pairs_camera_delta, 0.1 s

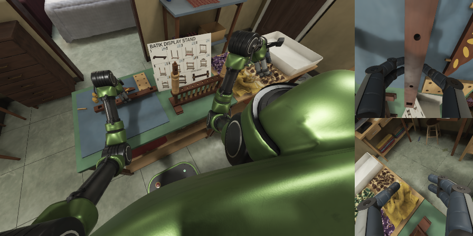R 423 -240 555, 75 40 53, -33 92 -23, 58, tips 0 -38 145, 12 37 147, -12 37 147. L -321 -130 753, 16 42 89, -45 -78 45, 29, tips 0 23 144, 12 -23 146, -12 -23 146. Base. Head -26 61. Camera 673, 0 -48 -88

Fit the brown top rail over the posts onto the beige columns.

R: position x=+23 y=+49 z=-8 rotation rx=+0.4 ry=+2.3 rz=+3.3 grip=+1 thumb thumb_x=+0 thumb_y=-1 thumb_z=+0 index index_x=+0 index_y=+0 index_z=+0 middle middle_x=+0 middle_y=+0 middle_z=+0 | L: position x=+52 y=-41 z=-42 rotation rx=-1.1 ry=-0.1 rz=-2.2 grip=-15 thumb thumb_x=+0 thumb_y=-32 thumb_z=-15 index index_x=+0 index_y=+28 index_z=-11 middle middle_x=+0 middle_y=+27 middle_z=-11 | base forward=+0 left=+0 turn_left=+0.0 | head pan=+0.1 tilt=+0.0
